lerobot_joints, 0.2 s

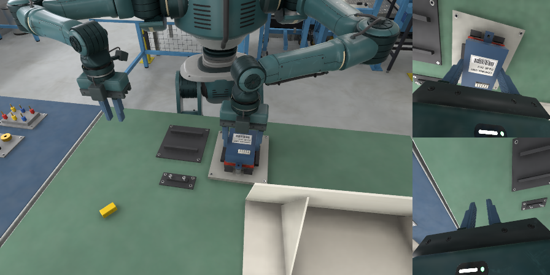R joints 88 80 -87 129 -90 91 -117, 337 -316 965, 1 0 -100, 24 97 0, 24. L joints 84 18 -94 99 -96 85 66, 413 15 903, -1 0 -100, 26 97 0, 72. Torso joints 393. Base. Camera 910 -93 1400, -73 2 -68, 6 100 -3
{"right_j1.pos": 88.2, "right_j2.pos": 79.8, "right_j3.pos": -86.9, "right_j4.pos": 129.2, "right_j5.pos": -89.8, "right_j6.pos": 90.9, "right_j7.pos": -117.1, "right_grip.pos": 21, "left_j1.pos": 84.1, "left_j2.pos": 18.5, "left_j3.pos": -93.5, "left_j4.pos": 99.3, "left_j5.pos": -96.1, "left_j6.pos": 85.5, "left_j7.pos": 66.2, "left_grip.pos": 66, "t1.pos": 393.1, "forward.pos": 0.0, "left.pos": 0.0, "turn_left.pos": 0.0}

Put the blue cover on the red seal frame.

{"right_j1.pos": 88.2, "right_j2.pos": 79.8, "right_j3.pos": -86.9, "right_j4.pos": 129.1, "right_j5.pos": -89.8, "right_j6.pos": 90.8, "right_j7.pos": -117.1, "right_grip.pos": 21, "left_j1.pos": 83.4, "left_j2.pos": 18.4, "left_j3.pos": -94.1, "left_j4.pos": 99.1, "left_j5.pos": -96.9, "left_j6.pos": 84.8, "left_j7.pos": 66.1, "left_grip.pos": 56, "t1.pos": 393.1, "forward.pos": -0.1, "left.pos": -0.1, "turn_left.pos": 0.0}
